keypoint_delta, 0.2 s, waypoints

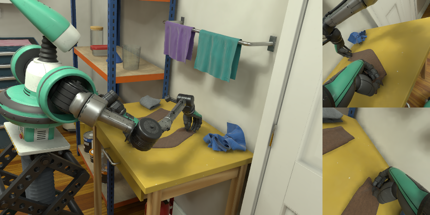R 185 641 1298, 0 100 1, 53 0 85, 4, tips 17 42 120, 21 59 123, 4 63 124, -12 63 122, -28 64 110. L -84 642 1140, 1 100 1, -100 1 -3, 4, tips 16 -42 120, 21 -60 123, 4 -63 123, -13 -63 122, -28 -65 110. Base. Camera 1515, 3 38 92, 100 -7 0

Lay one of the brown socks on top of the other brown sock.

R499501499502501503497501495t500503499i500497499m500498500r500497500l501499500 L502500500504501500495501500t501497499i500504500m500502500r500503500l500503499 B500500500
